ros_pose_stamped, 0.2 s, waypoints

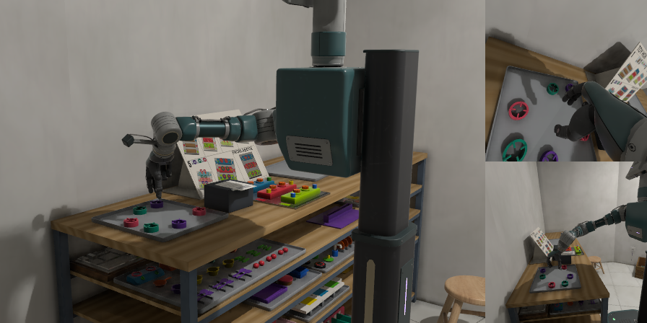R 603 -8 92, -2 -1 -100, 85 -53 -1, 51, tips 15 14 125, 24 80 125, 7 80 125, -10 40 66, -22 39 60. Base. Camera -500 1061 484, 58 -79 -20, -80 -59 0
pose: {position: {x: 0.6030, y: -0.0076, z: 0.0922}, orientation: {x: 0.874, y: 0.485, z: -0.011, w: 0.001}}
gripper: {position: 0.0509}
thumb: {thumb_x: 0.0151, thumb_y: 0.0138, thumb_z: 0.1245}
index: {index_x: 0.0237, index_y: 0.0796, index_z: 0.1255}
middle: {middle_x: 0.0067, middle_y: 0.0798, middle_z: 0.1252}
ring: {ring_x: -0.0099, ring_y: 0.0401, ring_z: 0.0659}
little: {little_x: -0.0217, little_y: 0.0389, little_z: 0.0595}
base: {forward: 0.0000, left: 0.0000, turn_left: 0.000}

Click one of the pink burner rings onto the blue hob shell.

pose: {position: {x: 0.6174, y: 0.0413, z: 0.0786}, orientation: {x: 0.874, y: 0.485, z: -0.008, w: 0.001}}
thumb: {thumb_x: 0.0151, thumb_y: 0.0137, thumb_z: 0.1245}
index: {index_x: 0.0236, index_y: 0.0796, index_z: 0.1255}
middle: {middle_x: 0.0067, middle_y: 0.0797, middle_z: 0.1252}
little: {little_x: -0.0215, little_y: 0.0389, little_z: 0.0596}
base: {forward: 0.0000, left: 0.0001, turn_left: 0.000}
